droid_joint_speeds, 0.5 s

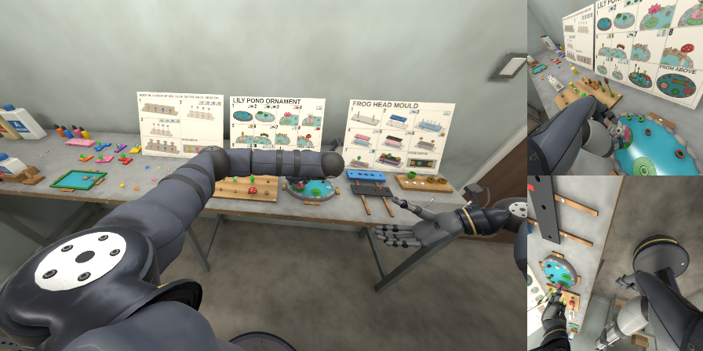R joints 54 29 -40 76 100 -93 117, 557 -62 129, -21 98 -4, -9 -6 -99, 96, tips 15 -12 123, 21 106 124, 4 106 125, -13 107 122, -28 104 102. L joints 73 30 -82 89 39 -111 148, 617 226 64, 35 0 -94, -1 -100 -1, 12, tips 15 -29 125, 15 -67 125, 6 -44 66, -10 -42 59, -22 -40 54. Torso joints 629. Base. Head 35 42. Camera 119 48 547, 61 43 -67, 57 -82 0

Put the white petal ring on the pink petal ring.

[0.00, 0.00, 0.00, 0.00, 0.00, 0.00, 0.00, 0.00, 0.000, 0.000, 0.000, 0.000, 0.000, 0.000, 0.000, 0.000, 0.000, 0.000, 0.000, 0.000, 0.000, 0.000, 0.000, -0.05, -0.01, -0.01, -0.03, -0.04, 0.05, 0.01, 1.00, 0.000, 0.000, 0.000, 0.000, 0.000, 0.000, 0.000, 0.000, 0.000, 0.000, 0.000, 0.000, 0.000, 0.000, 0.000, 0.000, 0.000, 0.000, 0.000, 0.00, 0.00]
